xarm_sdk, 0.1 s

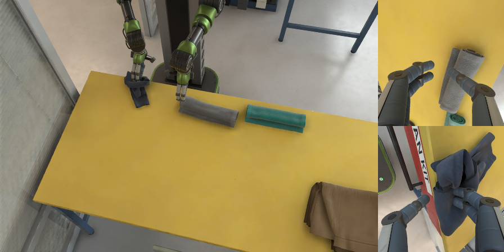R 322 -118 811, 53 -3 -85, 85 -4 53, 41, tips 0 -29 145, 12 28 146, -12 28 147. L 465 161 942, 37 0 -93, -93 0 -37, 26, tips 0 22 146, 12 -20 147, -12 -21 147. Base. Camera 1323 444 2328, -45 -14 -88, -24 97 -3
right.set_servo_cartesian([322.4, -117.6, 810.6, 148.0, 0.2, 87.3])
right.set_gripper_position(273)
right.move_thumb(0.0, -29.5, 145.3)
right.move_index(11.5, 28.2, 146.3)
right.move_middle(-11.5, 28.1, 146.5)
left.set_servo_cartesian([465.5, 160.7, 942.2, -158.1, 0.1, -90.1])
left.set_gripper_position(172)
left.move_thumb(0.0, 22.1, 145.6)
left.move_index(11.5, -20.4, 146.8)
left.move_middle(-11.5, -20.8, 147.0)
base.move(0.0, 0.0, 0.0)

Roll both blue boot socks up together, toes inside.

right.set_servo_cartesian([316.5, -117.1, 805.1, 138.7, 0.2, 86.7])
right.set_gripper_position(260)
right.move_thumb(0.0, -29.3, 145.2)
right.move_index(11.5, 25.8, 145.9)
right.move_middle(-11.5, 26.7, 146.2)
left.set_servo_cartesian([465.4, 160.7, 942.3, -158.1, 0.2, -90.1])
left.move_thumb(0.0, 22.2, 145.9)
left.move_index(11.5, -20.7, 146.9)
left.move_middle(-11.5, -20.5, 147.0)
base.move(-0.1, 0.0, 0.0)
